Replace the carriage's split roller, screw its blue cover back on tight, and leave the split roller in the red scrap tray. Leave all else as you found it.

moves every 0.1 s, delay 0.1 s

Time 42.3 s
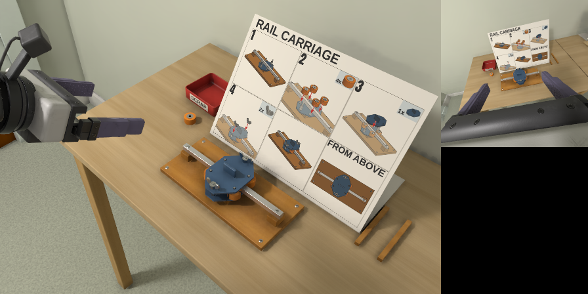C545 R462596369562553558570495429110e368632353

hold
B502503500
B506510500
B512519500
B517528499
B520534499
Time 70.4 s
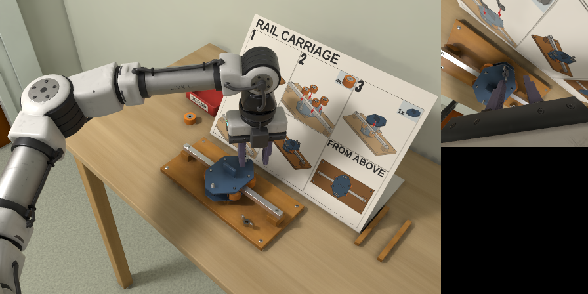C545 R514668410500600500599500510038e426621397

R492507510
R496505505
hold
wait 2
R500500499500500500462
hold
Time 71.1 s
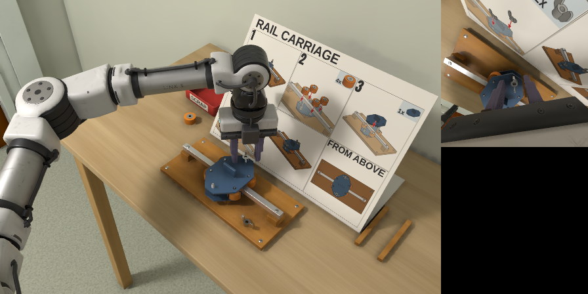C545 R512670413500600500599500511038e424623398

R500500500
hold
hold
hold
hold
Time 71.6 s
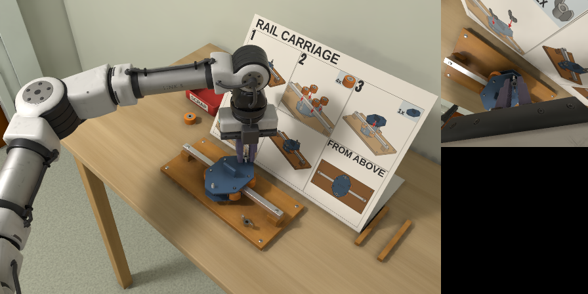C545 R512670413500600500599500511013e424623398

hold
R500500500500487500500
R500499500500464500500e500495499
R500499500500446500500
R500498500500440500500e499490498
R501498500500439500500
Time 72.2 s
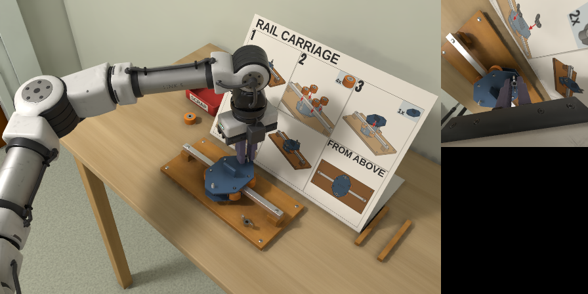C545 R512670413500600500579500562013e424621397

R500498500500439500500e500490498
R500497500500452499500
R500497500500476499500
R500500500500493500500
hold
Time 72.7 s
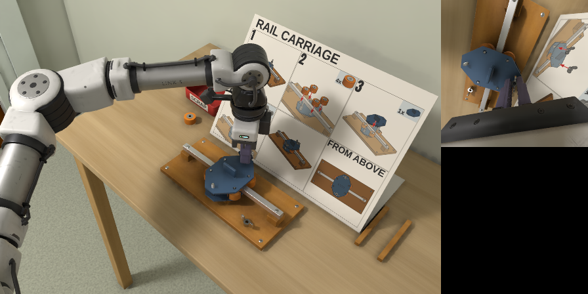C545 R512669413501600500514500599012e423618397

hold
R501492498500504500500
R505485495500509500500
R514487487500524500500
R522495479500539501500e520499497
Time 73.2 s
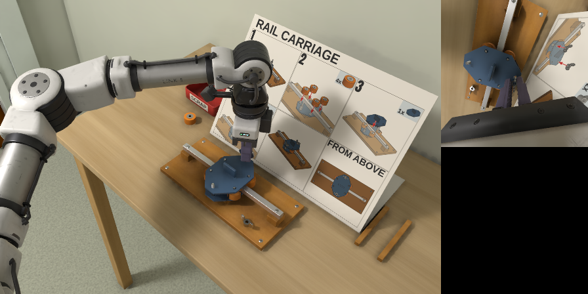C545 R513665411500600500523500597012e426617396

R527500473501550501500e525502497
R528502472501552500500e526505497
R524512475500546500500e522511498
R519525481499535500500e516515499
R511533490500520499500
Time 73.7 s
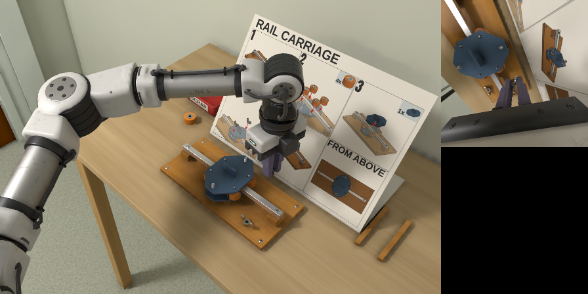C545 R526668398499600500588500548012e438621395

R504533496500507499500
R500525500
R500516500
R500507500500500500500
hold
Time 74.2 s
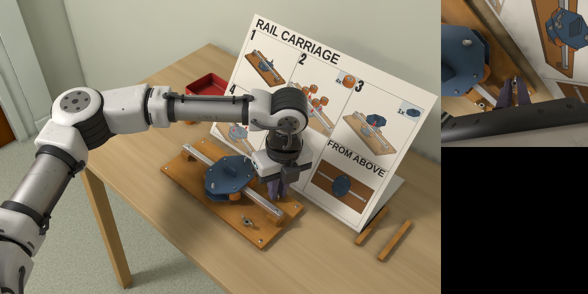C545 R528681396500600500593500538012e438627396

hold
R500501500500500500534
hold
hold
hold
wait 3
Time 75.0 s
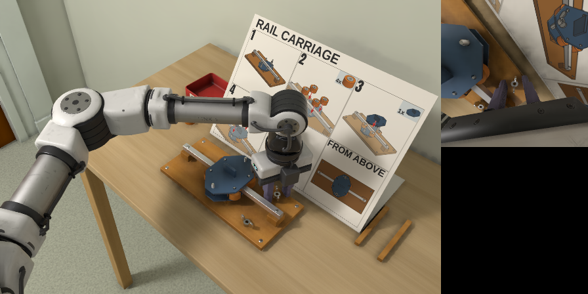C545 R528681396500600500593500537045e438628396

hold
R500495500
R500486500
R500474500e500486498
R499463500e503478496
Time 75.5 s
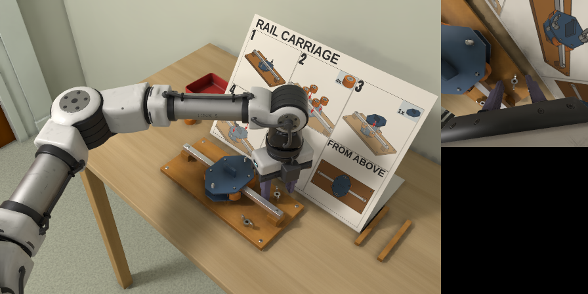C545 R528676396500600500593500537046e438625396

R495461502503507498500
R486470504507519495500
R477482507511529493500
R473492509515535493500e453497506
R472498509517537494500e450500504
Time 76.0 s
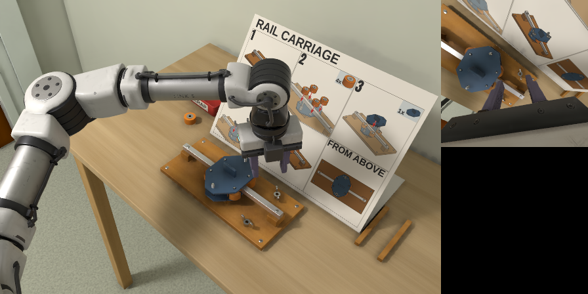C545 R520663399512598513599488500046e424619397

R472499509519537495500e449502501
R472500509520535497500e451503498
R474499508520533498500e452504496
R478499506518528500500e460504495
R484499504514520500500e471503495
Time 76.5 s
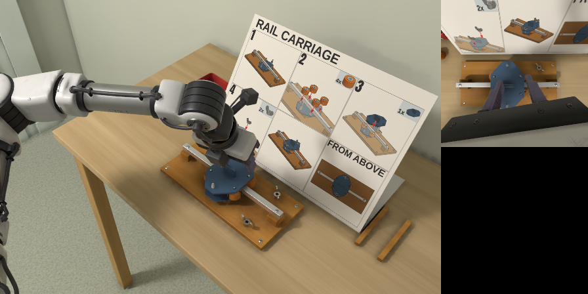C545 R506662403531589533579495439046e399620396

R491500503508511501500e483502497
R496500502503504501500e493501499
Re498498499
R500500500500500500500
hold
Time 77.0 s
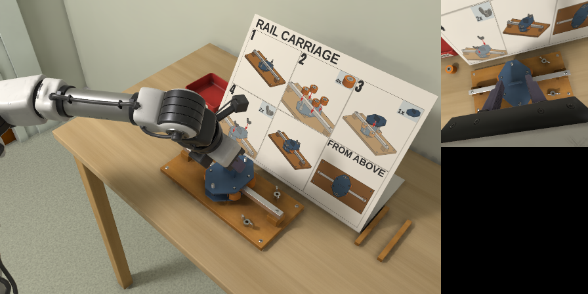C545 R504662404534587536573500431046e395620395

R500500500
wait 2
R500508501
R500515502
R501518501
R500516500
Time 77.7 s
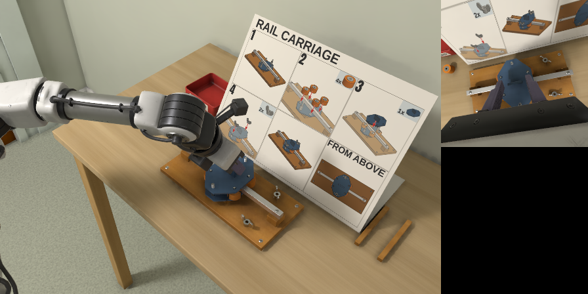C545 R504666405534587536573500431046e395623395

R500510499
hold
hold
R500500500500500500460
R500500500500500500460
R500500500500500500460
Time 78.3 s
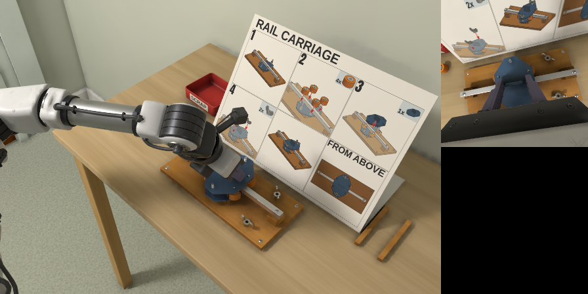C545 R504669404534587536573500432046e395624395

hold
R500500500500500500465
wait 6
R500494500
R500487500
R504482497
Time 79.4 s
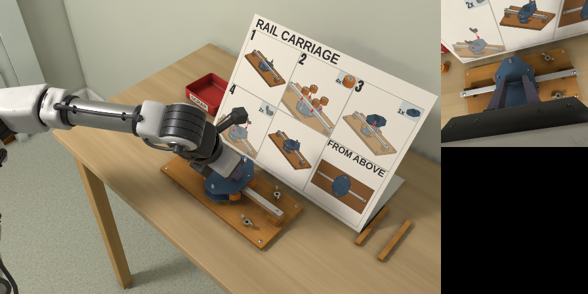C545 R504668404534587536573500431033e395623395

R509481491
R522488479e525486503
R533495469e540486504
R540500462e550490504
R541500461e553492501
